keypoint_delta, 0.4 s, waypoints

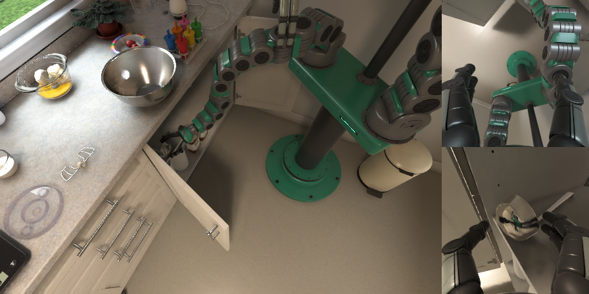R -313 1000 575, -81 20 -55, -57 0 82, 89, tips 0 -54 146, 12 53 147, -12 53 147. L 141 348 565, 0 100 0, -3 0 100, 126, tips 0 75 145, 12 -74 147, -12 -74 147. Camera 1395, -3 87 50, 100 4 0

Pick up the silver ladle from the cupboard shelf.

R500500499491500513507500491t500511500i500492500m500492500
